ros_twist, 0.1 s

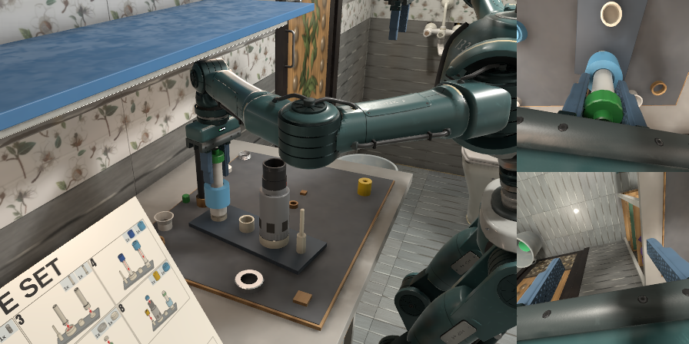R 309 -297 1191, 0 0 -100, 0 100 0, 110. L 539 283 980, 0 0 -100, 24 97 0, 35. Base. Camera 67 1016 1427, 40 -79 -46, -89 -45 -1

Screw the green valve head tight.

right_twist: {linear: {x: 0.000, y: 0.000, z: 0.000}, angular: {x: 0.00, y: 0.00, z: 0.00}}
right_gripper: {position: 0.110}
left_twist: {linear: {x: 0.000, y: 0.000, z: 0.000}, angular: {x: 0.00, y: 0.00, z: 0.83}}
left_gripper: {position: 0.045}
cmd_vel: {linear: {x: 0.000, y: 0.000}, angular: {z: 0.00}}
